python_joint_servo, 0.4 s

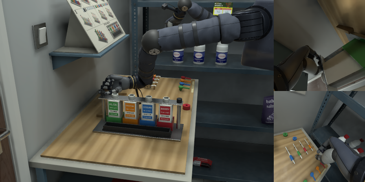R joints 67 16 -51 90 25 -106 78, 643 -92 304, 10 14 -98, 85 -52 1, 0, tips 15 37 125, 16 56 126, 6 44 74, -10 40 66, -21 39 60. L joints 79 34 -129 77 17 -106 48, 564 469 153, -24 97 2, -97 -24 1, 7, tips 16 -31 124, 16 -62 125, 7 -45 64, -10 -43 57, -22 -42 51. Torso joints 778. Base. Camera -351 1257 610, 63 -69 -35, -74 -67 -1
right.servo_j([1.173, 0.287, -0.890, 1.573, 0.442, -1.847, 1.364])
right.gripper.move(0.000)
right.move_thumb(0.015, 0.037, 0.125)
right.move_index(0.016, 0.056, 0.126)
right.move_middle(0.006, 0.044, 0.074)
right.move_ring(-0.010, 0.040, 0.066)
right.move_little(-0.021, 0.039, 0.060)
left.servo_j([1.374, 0.587, -2.258, 1.335, 0.298, -1.847, 0.833])
left.gripper.move(0.007)
left.move_thumb(0.016, -0.031, 0.124)
left.move_index(0.016, -0.062, 0.125)
left.move_middle(0.007, -0.045, 0.064)
left.move_ring(-0.010, -0.043, 0.057)
left.move_little(-0.022, -0.042, 0.051)
torso.move(0.778)
base.move(0.000, 0.000, 0.000)

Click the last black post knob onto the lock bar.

right.servo_j([1.173, 0.287, -0.890, 1.572, 0.441, -1.846, 1.364])
right.move_thumb(0.015, 0.038, 0.125)
right.move_middle(0.006, 0.044, 0.073)
right.move_ring(-0.010, 0.041, 0.066)
left.servo_j([1.362, 0.582, -2.256, 1.320, 0.296, -1.841, 0.837])
left.gripper.move(0.000)
left.move_thumb(0.017, -0.044, 0.120)
left.move_index(0.018, -0.050, 0.121)
left.move_middle(0.007, -0.045, 0.063)
left.move_ring(-0.010, -0.044, 0.056)
